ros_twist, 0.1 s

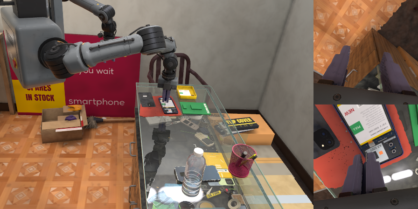R 548 -255 1024, 0 0 -100, 76 -65 0, 9. L 474 253 1061, 0 -1 -100, 100 0 0, 50. Base. Camera -258 -1244 1723, 52 69 -50, 82 -56 9

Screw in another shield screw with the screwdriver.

right_twist: {linear: {x: 0.000, y: 0.000, z: 0.000}, angular: {x: 0.00, y: 0.00, z: 2.23}}
right_gripper: {position: 0.000}
left_twist: {linear: {x: 0.000, y: 0.000, z: 0.000}, angular: {x: 0.00, y: 0.00, z: 0.00}}
left_gripper: {position: 0.050}
cmd_vel: {linear: {x: 0.000, y: 0.000}, angular: {z: 0.00}}
